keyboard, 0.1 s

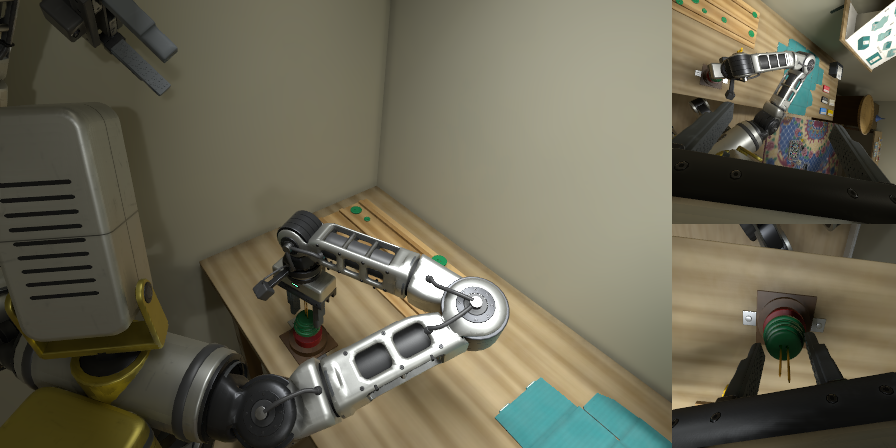R -57 662 514, 0 100 0, -81 0 58, 47. L -203 173 486, 68 70 -19, 42 -59 -69, 110. Base. Camera 754, 0 64 77, 100 0 0

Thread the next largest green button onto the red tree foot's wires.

R> r13 z5
